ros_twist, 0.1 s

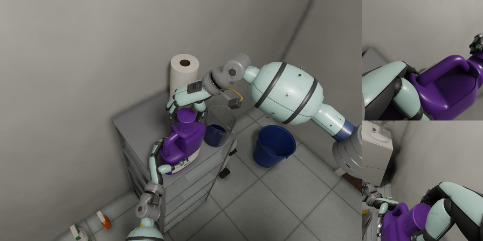R 519 266 281, 2 0 -100, -9 100 0, 51, tips 15 11 124, 24 77 125, 6 76 126, -10 44 55. L 503 285 106, 72 -68 11, -67 -73 -14, 83, tips 15 3 125, 20 -96 125, 4 -94 126, -13 -93 122. Camera 102 260 838, 59 2 -81, 13 -99 6

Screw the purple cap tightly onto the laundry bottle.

right_twist: {linear: {x: 0.001, y: 0.000, z: -0.022}, angular: {x: 0.00, y: 0.00, z: 0.00}}
right_gripper: {position: 0.036}
right_thumb: {thumb_x: 0.000, thumb_y: 0.000, thumb_z: 0.000}
right_index: {index_x: 0.000, index_y: 0.000, index_z: 0.000}
right_middle: {middle_x: 0.000, middle_y: 0.000, middle_z: 0.000}
right_ring: {ring_x: 0.000, ring_y: 0.000, ring_z: 0.000}
left_twist: {linear: {x: 0.000, y: 0.000, z: 0.000}, angular: {x: 0.00, y: 0.00, z: 0.00}}
left_gripper: {position: 0.069}
left_thumb: {thumb_x: 0.000, thumb_y: 0.000, thumb_z: 0.000}
left_index: {index_x: 0.000, index_y: 0.000, index_z: 0.000}
left_middle: {middle_x: 0.000, middle_y: 0.000, middle_z: 0.000}
left_ring: {ring_x: 0.000, ring_y: 0.000, ring_z: 0.000}
